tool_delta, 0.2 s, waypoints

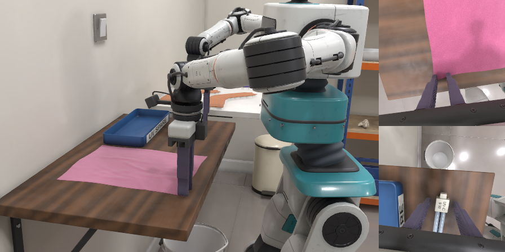R 28 416 1447, 0 100 0, 96 0 -30, 61. L -1 421 914, 0 100 0, 25 0 97, 24. Base. Camera 434, 1 29 96, 100 -2 0

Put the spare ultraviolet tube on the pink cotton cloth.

R500500500500500500466 L500500502500500500500
